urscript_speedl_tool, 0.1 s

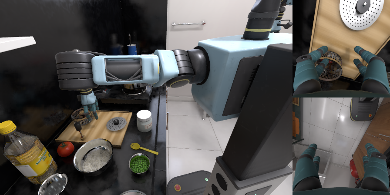R 649 198 791, 0 100 0, -98 0 -22, 112, tips 19 -66 131, 19 66 131, -19 66 131, -19 -66 131. L -314 454 577, -1 100 0, 25 0 -97, 62, tips 19 39 131, 19 -40 131, -19 -41 131, -19 41 131. Base. Camera 535, -3 54 84, 100 5 0

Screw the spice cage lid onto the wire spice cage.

speedl(in_tool([0.000, 0.000, 0.000, 0.00, 0.00, 0.00]), a=5) # right
rq_move(0) # right
set_thumb([0.000, 0.000, 0.000]) # right
set_index([0.000, 0.000, 0.000]) # right
set_middle([0.000, 0.000, 0.000]) # right
set_ring([0.000, 0.000, 0.000]) # right
speedl(in_tool([0.051, 0.026, 0.007, 0.01, 0.01, 0.06]), a=5) # left
rq_move(143) # left
set_thumb([0.000, 0.035, -0.001]) # left
set_index([0.000, -0.028, 0.000]) # left
set_middle([0.000, 0.033, -0.001]) # left
set_ring([0.000, -0.033, 0.000]) # left
set_base([0.000, 0.000, 0.00])
